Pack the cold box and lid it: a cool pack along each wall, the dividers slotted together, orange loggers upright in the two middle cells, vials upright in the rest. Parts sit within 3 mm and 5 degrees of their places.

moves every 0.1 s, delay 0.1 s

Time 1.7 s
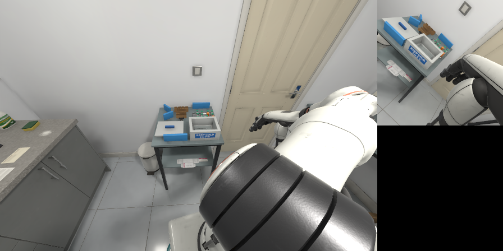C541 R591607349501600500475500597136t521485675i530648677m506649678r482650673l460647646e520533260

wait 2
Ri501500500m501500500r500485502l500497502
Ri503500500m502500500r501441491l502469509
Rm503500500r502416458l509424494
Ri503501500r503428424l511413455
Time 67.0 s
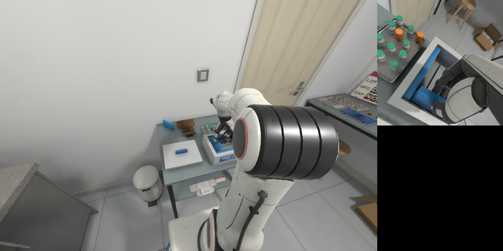C541 R550647384466593491591536523014t521549676i534584678m509585678r486561579l469559572e533534282

R499517499
R499512499t503518494i498490496m500491496
R499507499t501506498i499497499m500497499
R499504499t500499500i500501500m500501500
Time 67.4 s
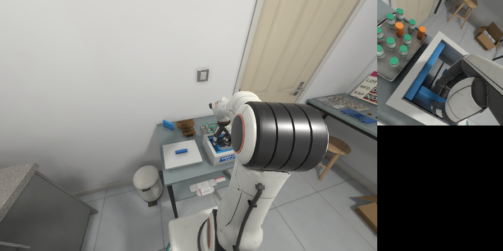C541 R549653384465593491591536523015t521548676i534584678m509585678r486561579l469559572e533534285

R500501499t500499500i500501500
Rt500499500i500502500m500502500
R503498500500500503500t500498500i500502500m500502500
R505496502498500507500t500497500i500504500m500504500
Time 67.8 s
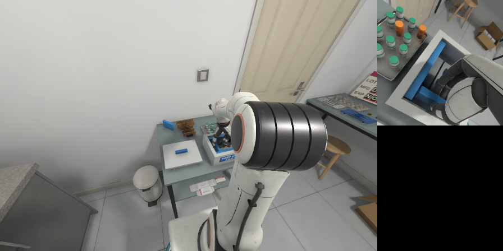C541 R549653384465593492590536523019t521546677i534586679m509587678r486561579l469559572e533534285

R505494501497500511500
R502493500496500514500m500501500r500498506l501498505
R497493499497500514500
R493494498497500511500r500498506l501498505
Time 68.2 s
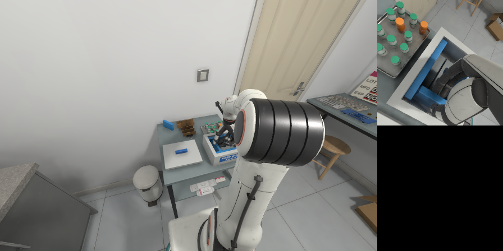C541 R549650384448584487582554521025t521544677i534590679m509590678r486559584l469558576e536535289

R492495497498500506500
R492495497l500499502
R494490497502500495500r500500503l500500502
R497485498503500490500r500498504l500500502
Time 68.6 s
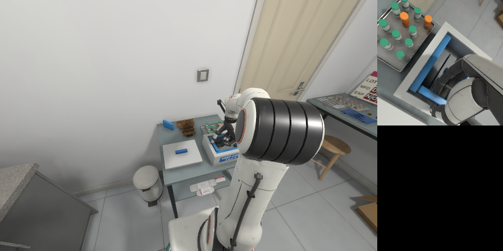C541 R546648383444582486579558520025t521544677i534590679m509589678r486559586l469557578e536535289

R498487499502500493500r500498505l501500502
R499495500501500497500r500499504l501500502
R501500500r500500503l500500502
Rr500500502l500500502
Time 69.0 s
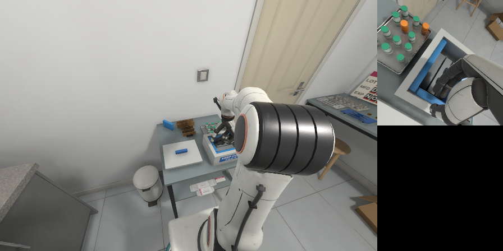C541 R546645383452587489584549522025t521544677i534590679m509589678r486557592l470557581e534534284

Rl500500502
Rl501500502
R498495500t500496500i500503500m500504500l501499502
R495486503500499500500
R485484511501497498500
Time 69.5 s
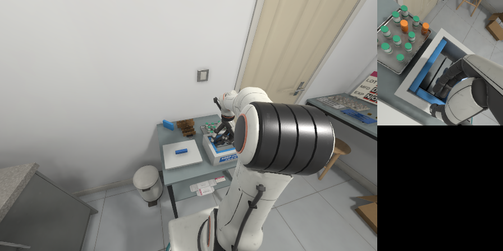C541 R545643383452587488584550521028t521542677i534591679m509591678r486557593l470556584e534534283

R470491522503493496500
R460498529504490495500
R455500532504490494500t501500500
R455500532504490494500
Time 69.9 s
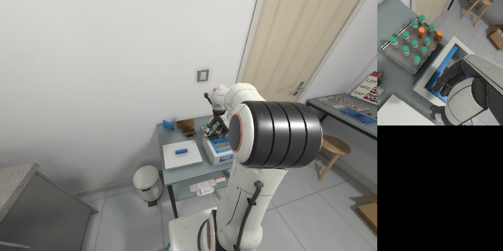C541 R532640394459590487584543533032t521540677i534593679m509593678r486557593l470556584e531535290

R455501533505490495500
R456501533505490495500
R455500533506490495500
R455500533506490495500
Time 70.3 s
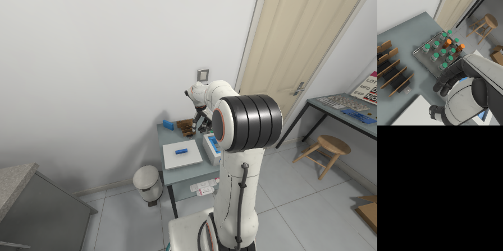C541 R514641408470594486582533548032t521540677i534593679m509593678r486557593l470556584e525539301

R455500532505490495500
R455501532505490495500
R455501533506490495500
R456500533506490495500
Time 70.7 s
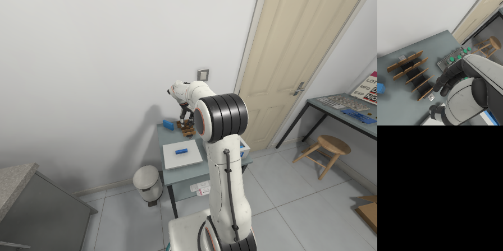C541 R494641423481597489576522562032t521540677i534593679m509593678r486557593l470556584e516546312

R456500532506490495500
R456501532505490495500
R456501532505490495500
R460503530506490495500
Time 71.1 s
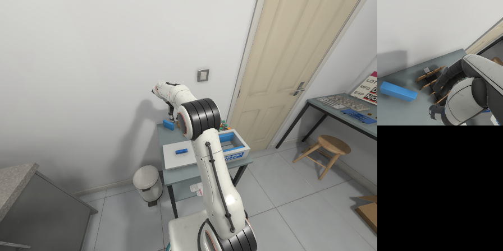C541 R478642436490599492568513572032t521540677i534593679m509593678r486557593l470556584e508554321

R466507525506490496500
R476513517505492497500
R488518509504494497500
R496516504503496499500
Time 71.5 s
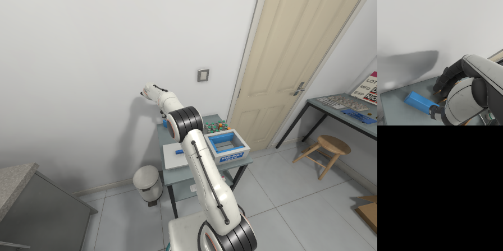C541 R463646447499600498557502582032t521540677i534593679m509593678r486557593l470556584e498566329

R500508501
hold
hold
hold
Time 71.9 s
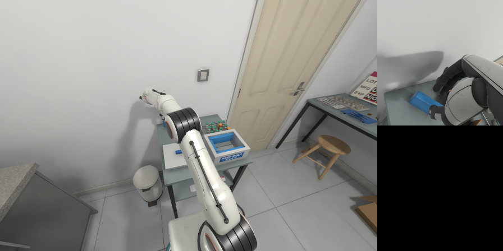C541 R462650448500600500555500584032t521540677i534593679m509593678r486557593l470556584e498566328

hold
hold
R503498500
hold
hold
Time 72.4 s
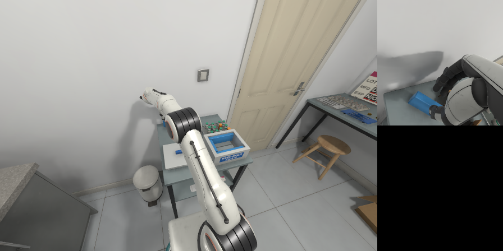C541 R462650448500600500555500584032t521540677i534593679m509593678r486557593l470556584e498566328

hold
R502500498500499499500
R503504497
R502514497500499500500
R501522498t500503500i500495500m500497500
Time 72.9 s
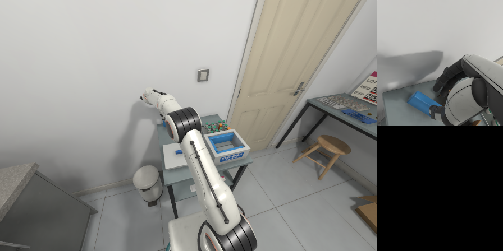C541 R463651448501600500554500584032t521540677i534593679m509593678r486557593l470556584e498566328

R501519499t500505500i500493500m500495500
R501510499i500493499m500495500
Rt500504500i500493499m500494500
Rt500504500i500494500m500495500
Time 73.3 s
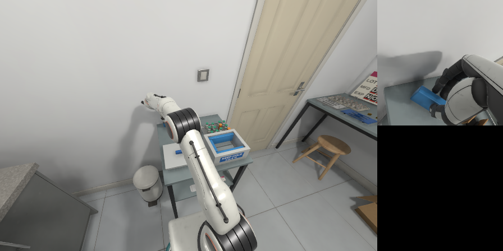C541 R463658448500600500554500584022t522544677i534586678m509589678r486557593l470556584e498567329

Rt500504500m500494500
Rt500499500i499501500m500494500
Rt500502499i499497499m500499499
Rt501511497i499493498m500496498r500501499l500500499
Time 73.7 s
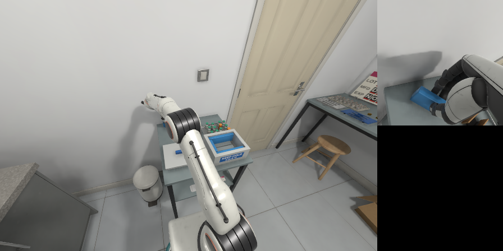C541 R463658448500600500554500584017t521545677i534583679m509584679r486557593l470556584e498567329

Rt502522494i498488497m500493496r500500496l500500496
Rt502527491i498486495m499489495l501501496
R501497500r500500496l501501496
R501487500i497486495m499488495r500500496l501501496
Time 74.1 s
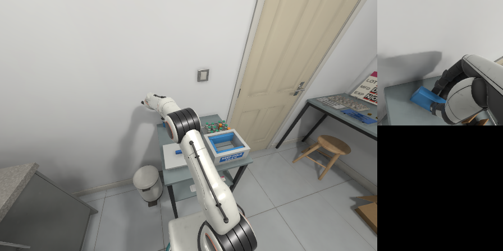C541 R463658448500600500554500584014t521547676i534582678m509583678r486557590l470556581e498567329

R502474499501501500500r500500496
R507461496502503499500r499501496l500501497
R515457491502505498500t503525492r499501496l500501497
R528466485502508496500
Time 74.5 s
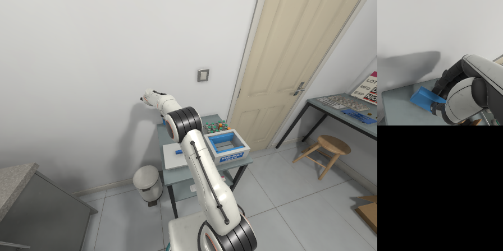C541 R465646447501600502556498583014t521547676i533582679m509583678r486557585l470557577e500562325

R540479480502509496500r500501496l500501497
R547488477502509496500
R550489476502508496500
R550490475502508496500r500502499l500501499
